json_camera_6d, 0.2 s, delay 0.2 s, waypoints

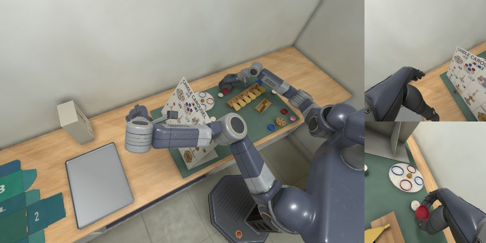R 291 -210 1200, -4 51 86, -94 -30 14, 36, tips 15 22 124, 24 73 125, 6 73 125, -10 40 57, -21 40 52. L -124 7 681, 10 34 93, 45 82 -35, 96, tips 15 12 123, 21 -106 124, 4 -106 125, -13 -107 122, -28 -104 102. Base. Camera 981, 4 -51 -86
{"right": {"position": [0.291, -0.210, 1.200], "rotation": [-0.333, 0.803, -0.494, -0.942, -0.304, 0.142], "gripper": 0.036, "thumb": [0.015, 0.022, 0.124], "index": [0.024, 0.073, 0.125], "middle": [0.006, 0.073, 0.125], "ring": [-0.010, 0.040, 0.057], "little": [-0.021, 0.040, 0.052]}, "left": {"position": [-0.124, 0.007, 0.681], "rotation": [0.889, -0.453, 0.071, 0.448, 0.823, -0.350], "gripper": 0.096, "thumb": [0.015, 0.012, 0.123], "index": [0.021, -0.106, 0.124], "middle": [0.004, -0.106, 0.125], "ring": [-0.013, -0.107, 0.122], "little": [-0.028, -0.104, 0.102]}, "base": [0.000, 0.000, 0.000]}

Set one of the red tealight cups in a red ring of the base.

{"right": {"position": [0.217, -0.175, 1.174], "rotation": [-0.529, 0.715, -0.457, -0.847, -0.474, 0.240], "gripper": 0.022, "thumb": [0.016, 0.032, 0.122], "index": [0.023, 0.067, 0.124], "middle": [0.006, 0.068, 0.123], "ring": [-0.010, 0.042, 0.056], "little": [-0.021, 0.040, 0.052]}, "left": {"position": [-0.124, 0.007, 0.681], "rotation": [0.887, -0.457, 0.070, 0.451, 0.820, -0.353], "gripper": 0.096, "thumb": [0.015, 0.012, 0.123], "index": [0.021, -0.106, 0.124], "middle": [0.004, -0.106, 0.125], "ring": [-0.013, -0.107, 0.122], "little": [-0.028, -0.104, 0.102]}, "base": [0.000, 0.000, 0.000]}
